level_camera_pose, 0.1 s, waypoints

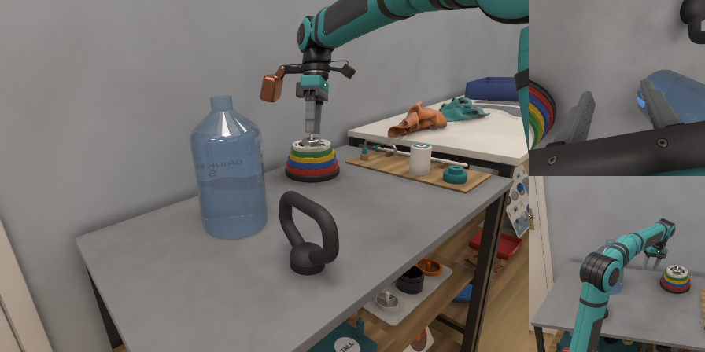R 108 189 820, -11 96 -26, -35 -28 -89, 56. Base. Camera 394, -3 35 94, 100 7 0
R527547455489596474465472411056 B500500500

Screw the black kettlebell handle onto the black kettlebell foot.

R526547442483594470455466418056 B501500500
